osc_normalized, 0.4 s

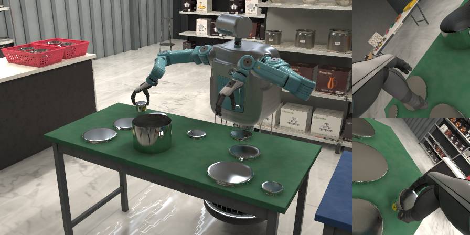R 475 -412 69, 1 0 -100, 65 -76 0, 63, tips 15 8 125, 21 86 126, 4 87 125. L 534 300 230, 0 0 -100, -100 0 0, 87, tips 15 4 125, 21 -98 126, 4 -98 125. Base. Camera 1753 1317 803, -63 -69 -36, -74 67 -1

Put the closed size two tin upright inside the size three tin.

[0.222, 0.374, 0.331, -0.007, 0.008, 0.249, -0.01, 0.000, 0.000, 0.000, 0.000, 0.000, 0.000, 0.000, 0.000, 0.000, 0.000, 0.000, 0.000, 0.000, 0.000, 0.000, -0.81, 0.000, 0.000, 0.000, 0.000, 0.000, 0.000, 0.000, 0.000, 0.000, 0.000, 0.000, 0.000]
